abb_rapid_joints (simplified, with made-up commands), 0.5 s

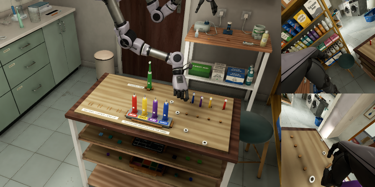R joints 13 -7 64 -44 -64 77, 518 -296 144, 0 0 -100, 48 -88 0, 20, tips 16 22 109, 23 71 110, 5 44 74, -11 40 66, -27 38 60. L joints 24 2 120 2 -107 1, 520 278 461, 0 0 -100, -100 0 0, 96, tips 15 12 123, 26 -105 124, 5 -106 125, -16 -106 122, -40 -102 103. Torso joints 781. Base. Camera 679 -1402 953, -28 77 -58, 94 35 0
T_ROB_R: MoveAbsJ [13.5,-6.9,63.8,-43.8,-64.4,77.0], v10, fine, tool0;
T_ROB_R: g_MoveTo 20.0;
T_ROB_R: Set_thumb [15.8,22.3,108.8];
T_ROB_R: Set_index [23.1,71.0,109.6];
T_ROB_R: Set_middle [5.0,43.6,74.2];
T_ROB_R: Set_ring [-11.3,40.2,65.7];
T_ROB_R: Set_little [-27.1,37.8,59.8];
T_ROB_L: MoveAbsJ [24.3,2.1,119.8,2.1,-107.1,1.1], v10, fine, tool0;
T_ROB_L: g_MoveTo 96.0;
T_ROB_L: Set_thumb [15.0,12.0,123.1];
T_ROB_L: Set_index [25.9,-105.4,124.4];
T_ROB_L: Set_middle [5.0,-106.2,125.3];
T_ROB_L: Set_ring [-16.1,-106.3,121.7];
T_ROB_L: Set_little [-39.7,-102.0,103.2];
Set_torso [781.4];
Set_base [0.0,0.0,0.0];

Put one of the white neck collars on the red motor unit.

T_ROB_R: MoveAbsJ [9.1,-7.4,65.1,-39.7,-49.4,58.1], v100, fine, tool0;
T_ROB_R: g_MoveTo 20.6;
T_ROB_R: Set_thumb [15.8,21.8,108.9];
T_ROB_R: Set_index [23.0,71.3,109.7];
T_ROB_R: Set_middle [5.0,43.7,74.3];
T_ROB_R: Set_ring [-11.3,40.2,65.9];
T_ROB_R: Set_little [-27.1,37.8,59.9];
Set_base [0.1,0.0,0.0];
